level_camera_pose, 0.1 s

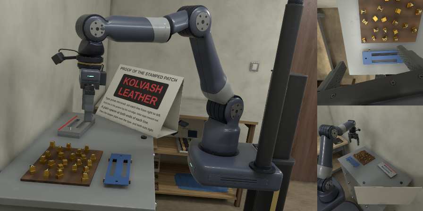R -176 221 760, -1 100 0, -29 0 96, 110. Base. Camera 1379, 3 23 97, 99 -11 0
R456555440499600500471500596110 B500500500

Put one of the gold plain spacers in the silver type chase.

R455557441499600500470500595070
